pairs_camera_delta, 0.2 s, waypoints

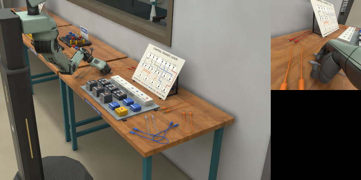R -235 -147 2739, 36 60 71, 81 18 -56, 5, tips 23 38 128, 24 74 130, 8 52 89, -14 48 79. Base. Camera 1078, 1 -90 -44

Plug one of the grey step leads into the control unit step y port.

position x=-3 y=+3 z=+5 rotation rx=+0.1 ry=+0.0 rz=+0.0 grip=+3 thumb thumb_x=+0 thumb_y=-2 thumb_z=+1 index index_x=+0 index_y=+2 index_z=+0 middle middle_x=+0 middle_y=+0 middle_z=+0 ring ring_x=+0 ring_y=+0 ring_z=+0 | base forward=+0 left=+0 turn_left=+0.0
